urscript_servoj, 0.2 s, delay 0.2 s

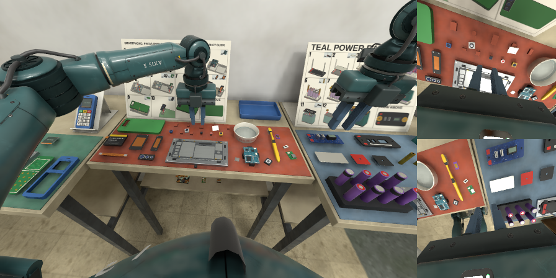R joints 100 59 -79 102 -81 107 -134, 442 -294 152, 3 1 -100, 0 -100 -1, 24. L joints 98 19 -92 75 -84 93 -121, 532 75 76, 1 1 -100, 6 -100 -1, 20. Torso joints 305. Base. Camera 112 6 385, 73 6 -68, 8 -100 0
servoj([1.7533, 1.0281, -1.3772, 1.7849, -1.4115, 1.8643, -2.3473]) # right
rq_move(200) # right
servoj([1.7051, 0.3311, -1.5982, 1.3060, -1.4610, 1.6231, -2.1058]) # left
rq_move(208) # left
set_torso([0.305])
set_base([0.000, 0.000, 0.0000])

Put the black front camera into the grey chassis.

servoj([1.8076, 1.0499, -1.4144, 1.7605, -1.3683, 1.9013, -2.3816]) # right
servoj([1.6851, 0.2820, -1.6035, 1.2475, -1.4732, 1.6055, -2.1098]) # left
set_base([0.000, 0.000, -0.0001])
